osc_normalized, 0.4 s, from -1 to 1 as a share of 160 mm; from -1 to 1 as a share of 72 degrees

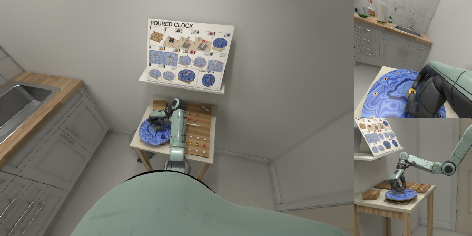R 622 -36 58, -16 23 -96, 74 67 3, 4, tips 23 38 129, 24 70 131, 8 52 81, -13 50 73. Base. Head -17 53. Camera 101 -22 822, 58 -18 -80, -30 -96 0

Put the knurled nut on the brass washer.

[0.001, -0.002, -0.061, 0.000, 0.000, 0.000, 1.00, 0.000, 0.000, 0.000, 0.000, 0.000, 0.000, 0.000, 0.000, 0.000, 0.000, 0.000, 0.000, 0.000, 0.000, 0.000, 0.000, 0.000]
